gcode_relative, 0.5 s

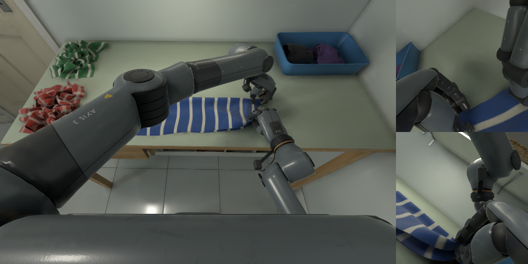R 472 -195 842, 64 15 -75, 73 16 66, 0, tips 14 42 122, 24 52 125, 6 56 126, -13 48 121. L 577 -238 818, 0 1 -100, -8 100 1, 17, tips 17 -27 124, 25 -61 125, 6 -61 125, -14 -61 121. Base. Head 0 60. Camera 116 1 1371, 50 0 -87, 0 -100 0

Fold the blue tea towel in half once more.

T1 G91 G1 X0.0 Y0.0 Z0.0 A0.0 B0.0 C0.0 S0.5
T2 G91 G1 X0.0 Y0.0 Z0.0 A0.0 B0.0 C0.0 S0.0
T2 M100 (thumb) -0.4 -1.7 -0.8
T2 M100 (index) -1.7 8.1 -0.7
T2 M100 (middle) 0.0 9.0 -0.5
T2 M100 (ring) 1.2 8.7 0.1
